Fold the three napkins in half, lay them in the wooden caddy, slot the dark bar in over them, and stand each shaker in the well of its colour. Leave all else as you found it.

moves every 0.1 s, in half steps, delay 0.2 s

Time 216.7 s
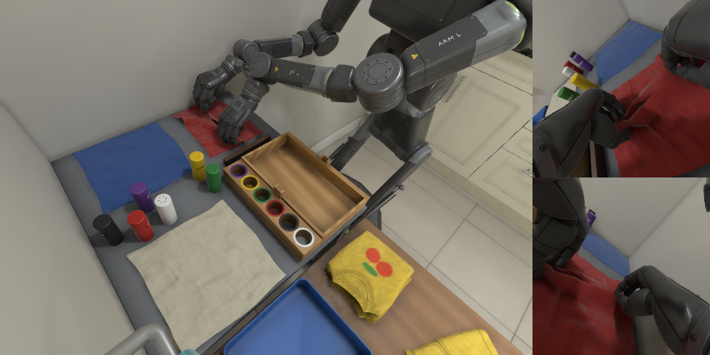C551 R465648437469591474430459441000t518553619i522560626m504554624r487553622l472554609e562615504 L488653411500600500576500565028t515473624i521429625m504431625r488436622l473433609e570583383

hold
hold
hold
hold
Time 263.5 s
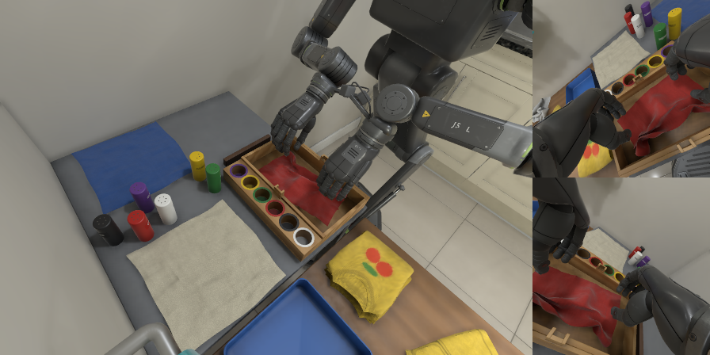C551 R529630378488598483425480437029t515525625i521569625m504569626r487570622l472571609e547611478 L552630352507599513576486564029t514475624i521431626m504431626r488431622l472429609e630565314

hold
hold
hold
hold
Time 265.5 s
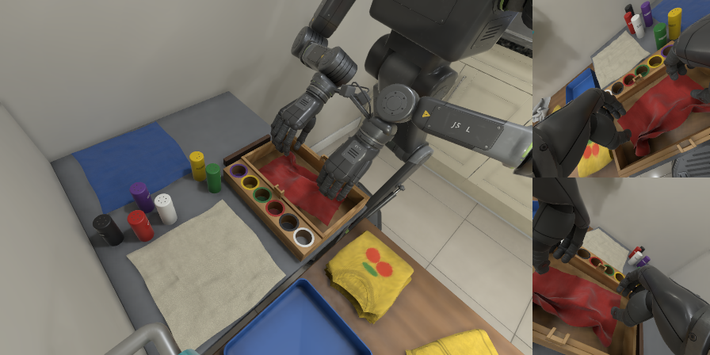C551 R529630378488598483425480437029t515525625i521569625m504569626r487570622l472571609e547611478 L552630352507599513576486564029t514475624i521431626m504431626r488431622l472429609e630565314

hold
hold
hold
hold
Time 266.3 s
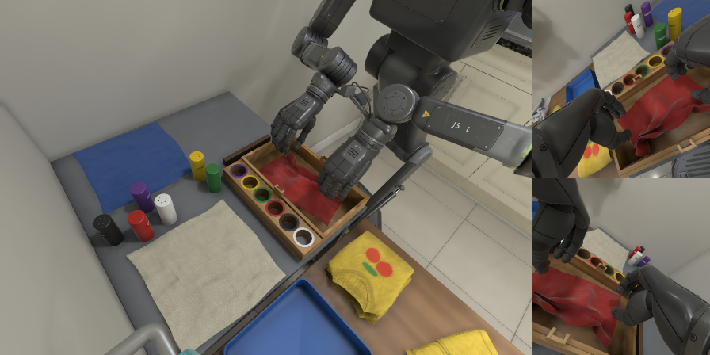C551 R529630378488598483425480437029t515525625i521569625m504569626r487570622l472571609e547611478 L552630352507599513576486564029t514475624i521431626m504431626r488431622l472429609e630565314

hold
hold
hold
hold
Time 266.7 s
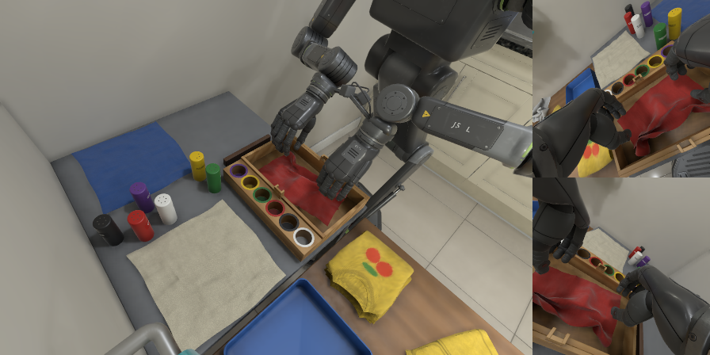C551 R529630378488598483425480437029t515525625i521569625m504569626r487570622l472571609e547611478 L552630352507599513576486564029t514475624i521431626m504431626r488431622l472429609e630565314

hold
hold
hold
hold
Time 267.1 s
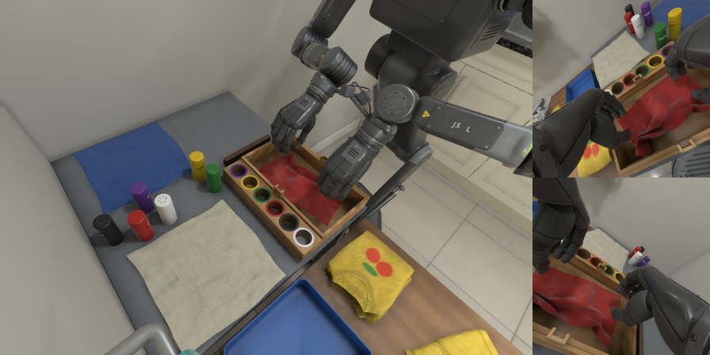C551 R529630378488598483425480437029t515525625i521569625m504569626r487570622l472571609e547611478 L552630352507599513576486564029t514475624i521431626m504431626r488431622l472429609e630565314

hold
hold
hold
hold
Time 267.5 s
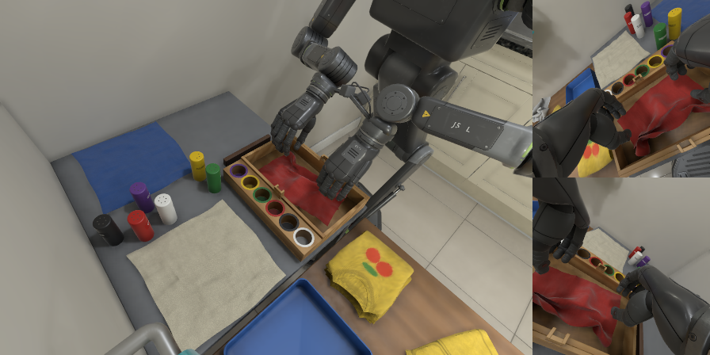C551 R529630378488598483425480437029t515525625i521569625m504569626r487570622l472571609e547611478 L552630352507599513576486564029t514475624i521431626m504431626r488431622l472429609e630565314

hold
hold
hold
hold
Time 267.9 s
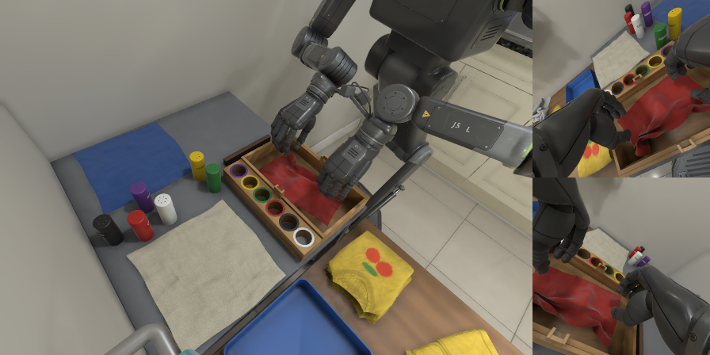C551 R529630378488598483425480437029t515525625i521569625m504569626r487570622l472571609e547611478 L552630352507599513576486564029t514475624i521431626m504431626r488431622l472429609e630565314

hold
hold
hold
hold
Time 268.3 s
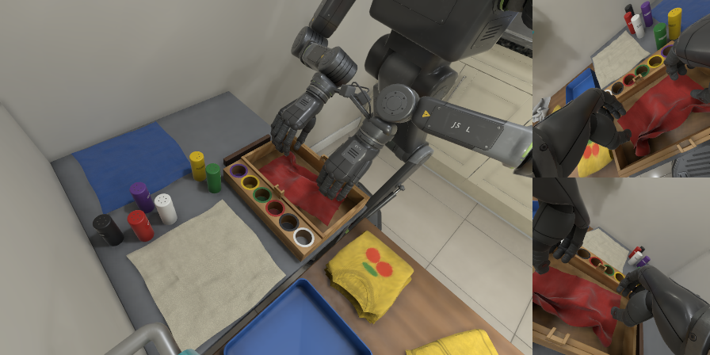C551 R529630378488598483425480437029t515525625i521569625m504569626r487570622l472571609e547611478 L552630352507599513576486564029t514475624i521431626m504431626r488431622l472429609e630565314

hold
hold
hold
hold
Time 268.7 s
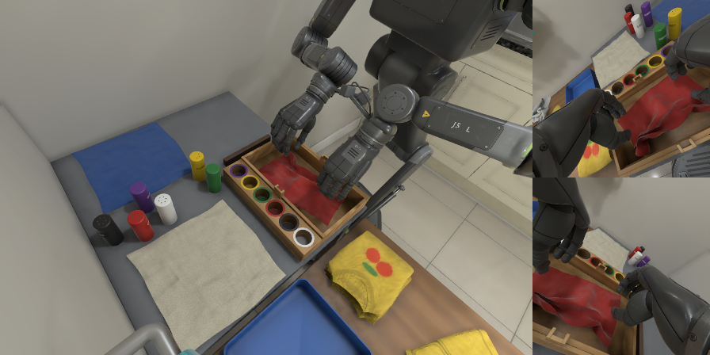C551 R529630378488598483425480437029t515525625i521569625m504569626r487570622l472571609e547611478 L552630352507599513576486564029t514475624i521431626m504431626r488431622l472429609e630565314

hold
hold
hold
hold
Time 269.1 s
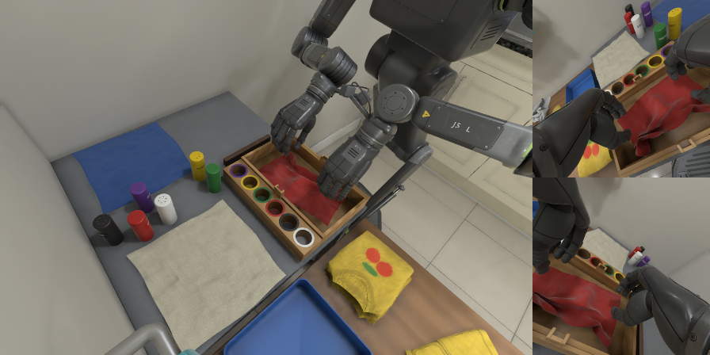C551 R529630378488598483425480437029t515525625i521569625m504569626r487570622l472571609e547611478 L552630352507599513576486564029t514475624i521431626m504431626r488431622l472429609e630565314

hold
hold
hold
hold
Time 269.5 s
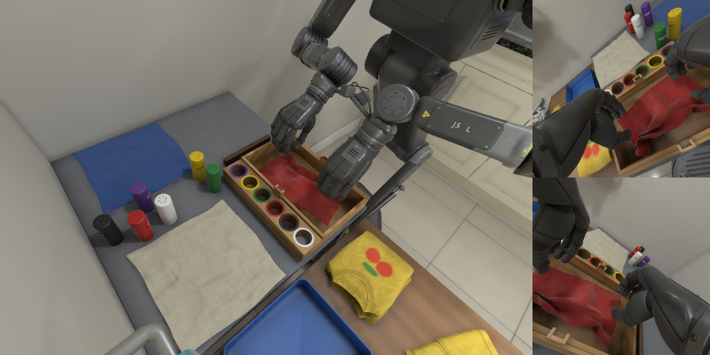C551 R529630378488598483425480437029t515525625i521569625m504569626r487570622l472571609e547611478 L552630352507599513576486564029t514475624i521431626m504431626r488431622l472429609e630565314

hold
R496502500501500498500t500498500i500502500m500502500r500502500l500502500 L500498500t501502500i500499500m500499500r500499500l500499500
R492508497504500498500 L499498497i500498500m500498500r500498500l500498500
R489512495507500497500t500496500i500503500m500503500r500503500l500504500 L497500493502498501500t500503500i500498500m500498500r500498500l500497500
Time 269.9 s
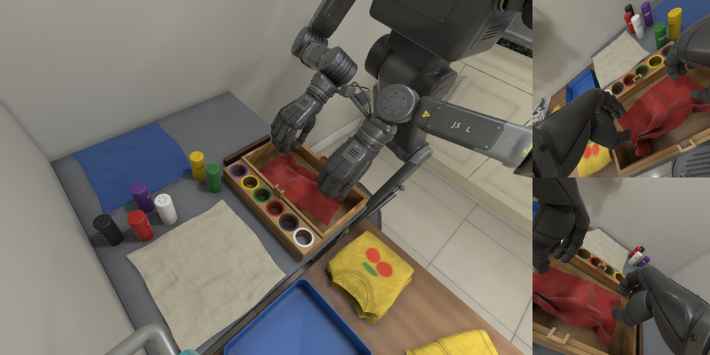C551 R529630378488598483425480437029t515525625i521569625m504569626r487570622l472571609e547611478 L552630352507599513576486564029t514475624i521431626m504431626r488431622l472429609e630565314

R487514494508500495500t500498500l500502500 L496500491503498502500i500498500m500498500r500498500
R484518495509500494500t500495500i500504500m500504500r500504500l500504500 L498500489504498500500t500503500i500497500m500497500r500497500l500497500
R485522493508500491500t500498500i500502500m500502500r500502500l500502500 L498500489504500500500
R485526493510500492500t501496500i500504500m500504500r500504500l501504500 L496500491503500502500t500503500i500497500m500497500r500497500l500497500
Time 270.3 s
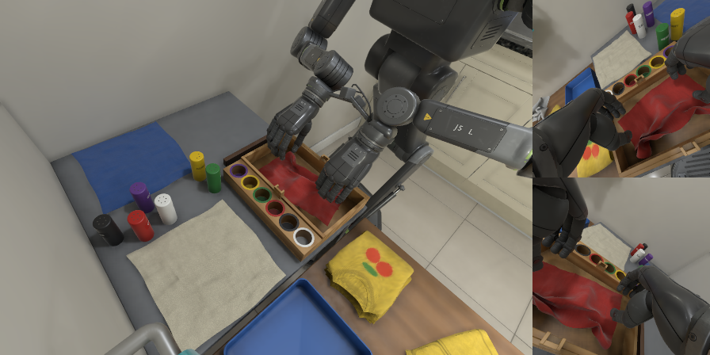C551 R527633377491599487425485436036t514522624i521572625m504573626r487573622l472575609e546610476 L552630350506599515575485564034t515478624i521429626m504428626r488428622l472426609e631565314

R485528493510500492500t501498500i500502500m500502500r501502500l501502500 L498500489503500502500
R489530495510500492500t500497500i500502500m500502500r501502500l500502500 L498500489504498500500t500503500i500497500m500497500r500497500l500497500
R490528496509500494500t500498500r500501500l500501500 L499500490504498500500i500498500m500498500
R492528497508500495500 L497500493t500503500i500498500m500498500r500498500
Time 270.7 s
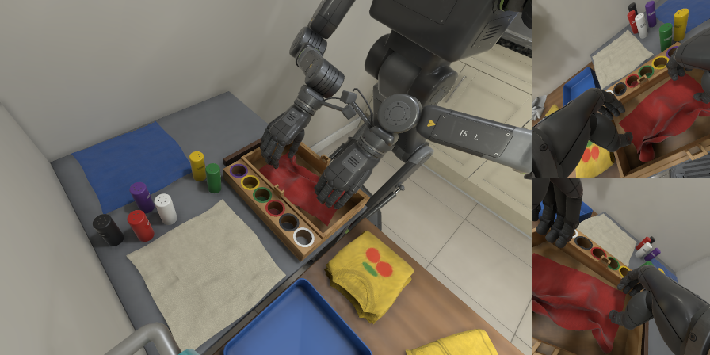C551 R524639376497600494424494435043t515518624i521576625m504576626r488577622l473579609e545609473 L551631348506598518575484564040t515481624i521425626m504425626r488425622l472423609e633564314

R493526500508502495500 L499500497502500501500t500502500
R496526500506502494500 L500498500
R496522500505500496500
R498518499
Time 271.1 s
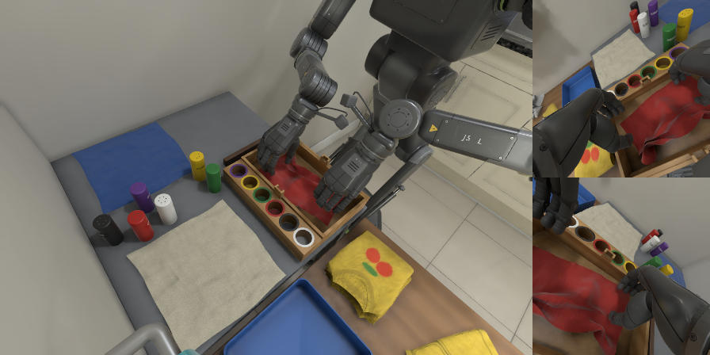C551 R523645375501600500424501435045t515516624i521577625m504577626r487577622l473579609e545609470 L551631346505598520575483564045t515484624i521423626m504423626r488423622l472421609e634564313

R499514502501500498500
R501514503501500498500
R499512502
R499512502
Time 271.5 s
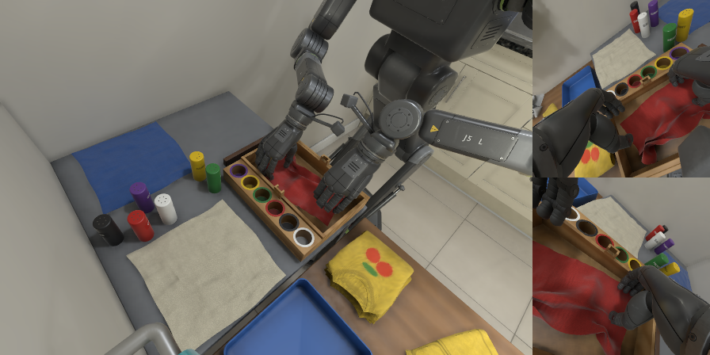C551 R523648375502600502424503435045t515516624i521577625m504577626r487577622l473579609e545608469 L551631346505598520575483564046t515484624i521423626m504423626r488422622l472421609e634563313

R499512502m500502500
R499512502
R496514502m500502499
Rm501502499
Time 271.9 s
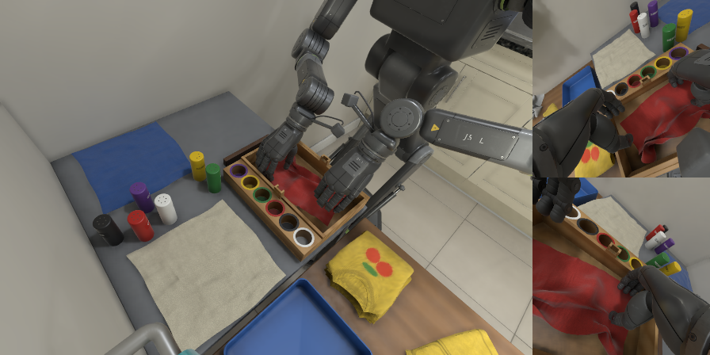C551 R523650375501600501424502435045t515516624i521577625m504576626r487577622l473579609e546609469 L551631347505598520575483564046t515484624i521423626m504423626r488422622l472421609e634563313

R496512502m501503500
hold
Rm501504500
Rm501504500
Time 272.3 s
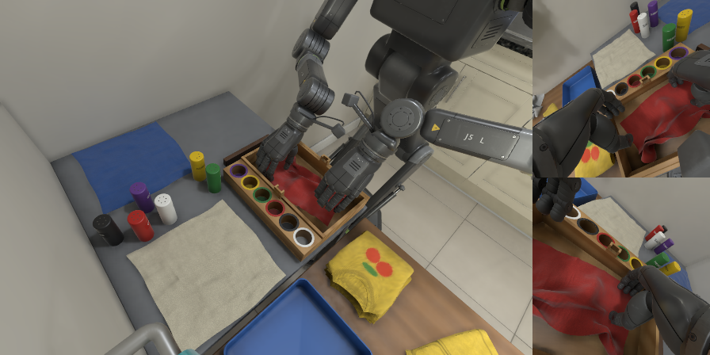C551 R523650375500600500424501435045t515516624i521577625m504576625r487577622l473579609e546609469 L551631347505598520575483564046t515484624i521423626m504423626r488422622l472421609e634563313

Ri500501500
hold
L494500498
Rm501504501
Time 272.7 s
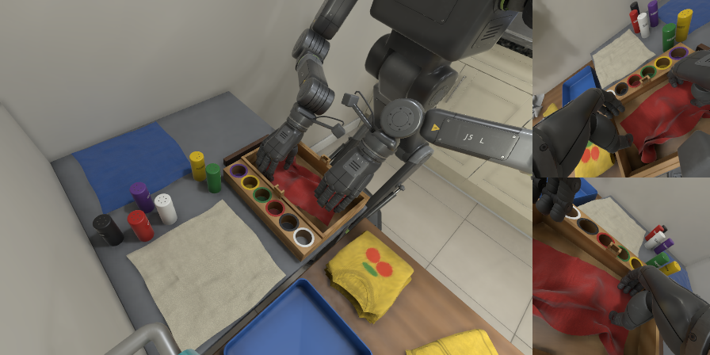C551 R523650375501600500424501435045t515517624i521577625m504576625r487577622l473579609e546609469 L551631347505598520575483564046t515484624i521423626m504423626r488422622l472421609e634563313

Ri499500500
Rm501504501
hold
hold
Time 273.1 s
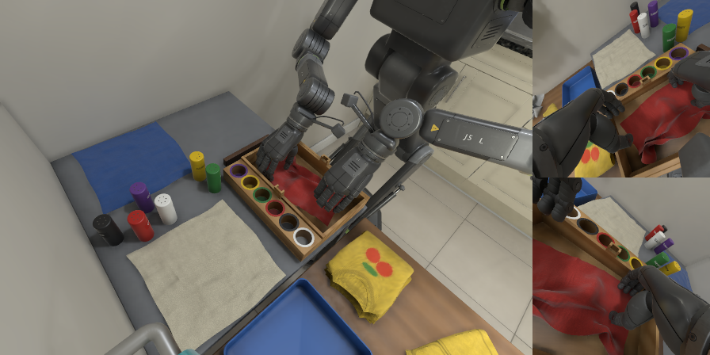C551 R523650375501600500424501435045t515517624i521577625m504577625r487577622l473579609e546609469 L551631346505598520575483564046t515484624i521423626m504423626r488422622l472421609e634563313

Rm501505501
Rt500499500
Ri501500501
hold
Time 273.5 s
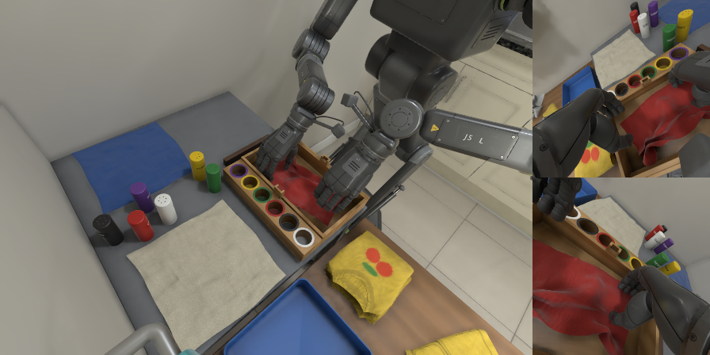C551 R523650375500600500424501435045t515517624i520577625m504577625r487577622l473579609e546609469 L551631346505598520575483564046t515484624i521423626m504423626r488422622l472421609e634563313

hold
hold
Rm500506500
hold
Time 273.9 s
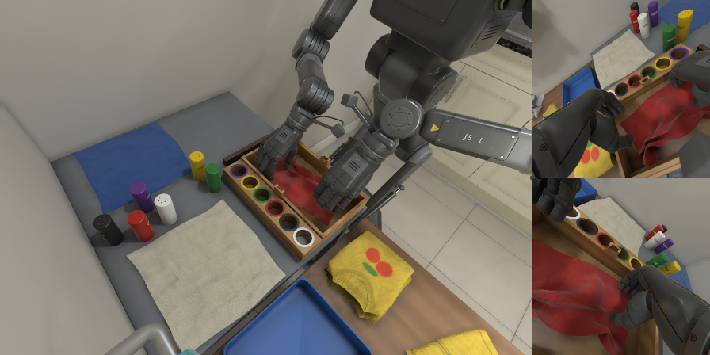C551 R523650375501600500424501436045t515516624i521577626m504577625r487577622l473579609e546609469 L551631346505598520575483564046t515484624i521423626m504423626r488422622l472421609e634563313

Ri501501500
hold
hold
Rm500506500
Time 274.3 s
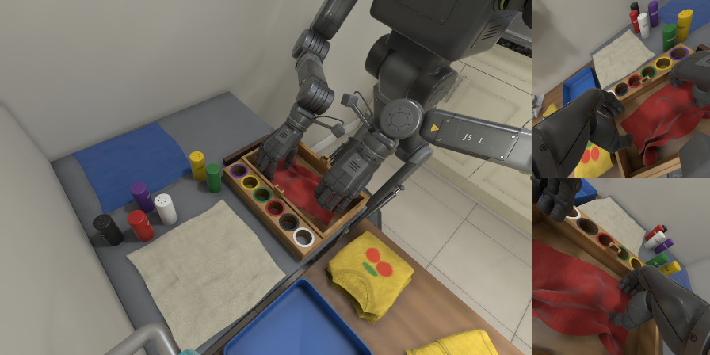C551 R523650375501600500424501435046t515516624i521577626m504577625r487577622l473579609e546609469 L551631346505598520575483564046t515484624i521423626m504423626r488422622l472421609e634563313

hold
Ri500501500
hold
Rm500507501
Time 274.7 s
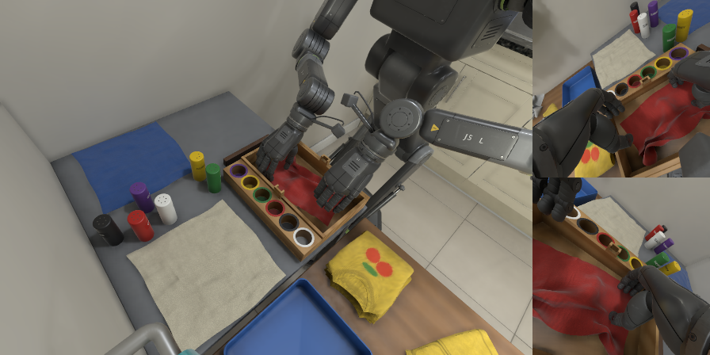C551 R523650375501600500424501435046t515516624i521577626m504577625r487577622l473579609e546609469 L551631346505598520575483564046t515484624i521423626m504423626r488422622l472421609e634563313

Rt500501500i501500500
hold
hold
hold
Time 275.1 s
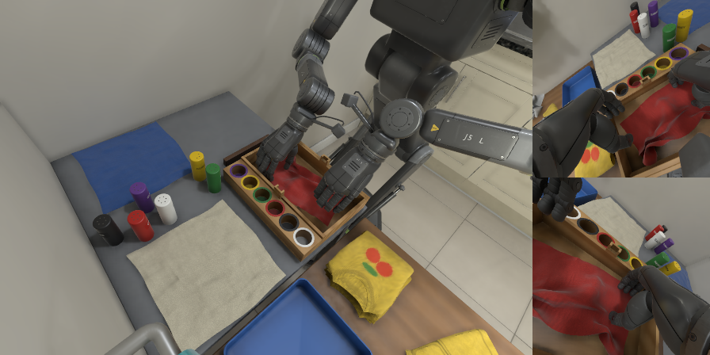C551 R523650375501600501424501435046t515516624i521578625m504577625r487577622l473579609e546609469 L551631346505598520575483564046t515484624i521423626m504423626r488422622l472421609e634563313

hold
hold
Rm501507501
hold
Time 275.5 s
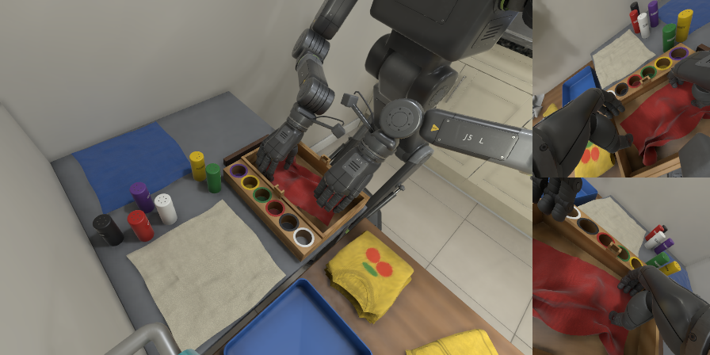C551 R523650375501600501424501435046t515516624i521578625m504577625r487577622l473579609e546609469 L551631346505598520575483564046t515484624i521423626m504423626r488422622l472421609e634563313

hold
hold
Ri499500500
hold
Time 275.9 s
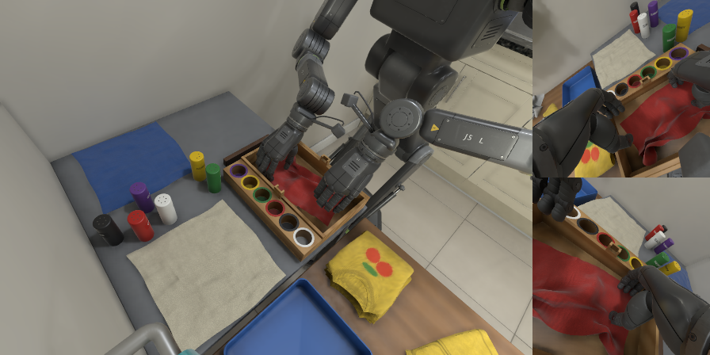C551 R523650375501600501424501435046t515516624i522578625m504577625r487577622l473579609e546609469 L551631346505598520575483564046t515484624i521423626m504423626r488422622l472421609e634563313

hold
hold
hold
hold
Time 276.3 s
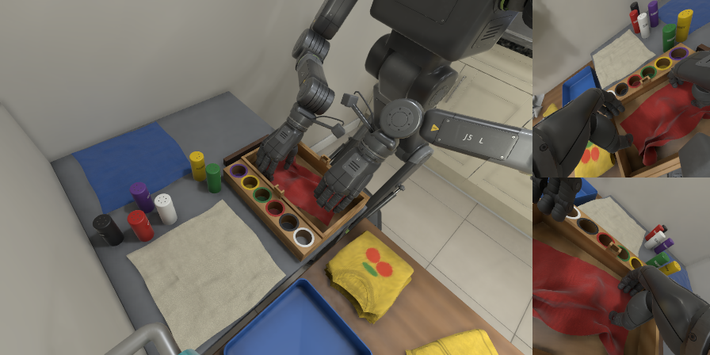C551 R523650375501600501424501436046t515516624i521578625m504577625r487577622l473579609e546609469 L551631346505598520575483564046t515484624i521423626m504423626r488422622l472421609e634563313

Rt500499500i500499500
hold
hold
hold
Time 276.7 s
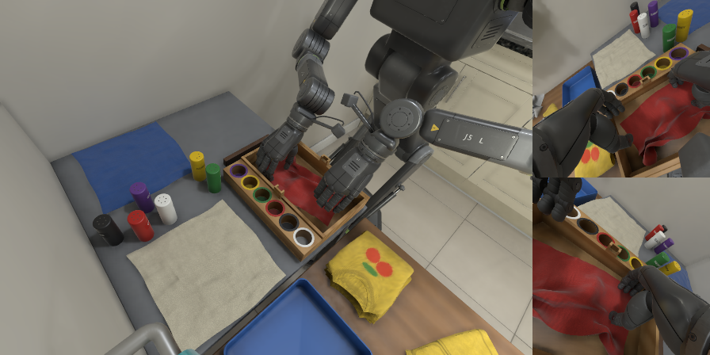C551 R523650375501600501424501436046t515516624i521577625m504577625r487577622l473579609e546609469 L551631346505598520575483564046t515484624i521423626m504423626r488422622l472421609e634563313

Rt500501500
hold
hold
hold
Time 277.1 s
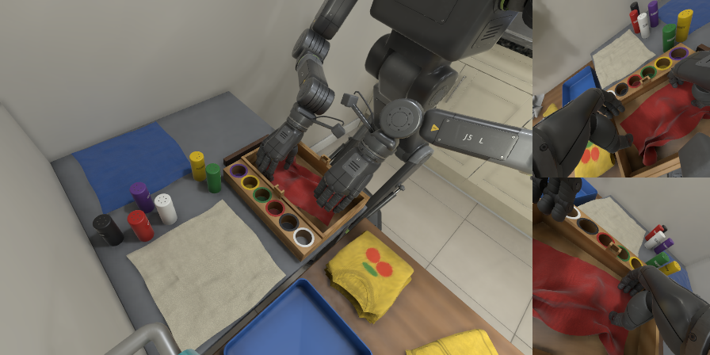C551 R523650375501600500424501436046t515516624i521577625m504577625r487577622l473579609e546609469 L551631346505598520575483564046t515484624i521423626m504423626r488422622l472421609e634563313

Ri501499501
hold
hold
Rm500507501
